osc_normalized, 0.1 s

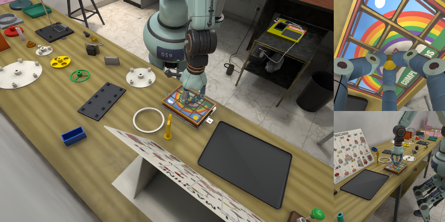R 393 104 49, -1 0 -100, -83 56 1, 9, tips 0 -12 146, 11 6 146, -11 7 146. Base. Camera 919 45 609, -63 -3 -78, -10 99 4

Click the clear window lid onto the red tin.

[0.001, 0.000, -0.025, 0.000, 0.000, 0.000, 1.00, 0.000, 0.000, 0.000, 0.000, 0.000, 0.000, 0.000, 0.000, 0.000, 0.000, 0.000, 0.000]
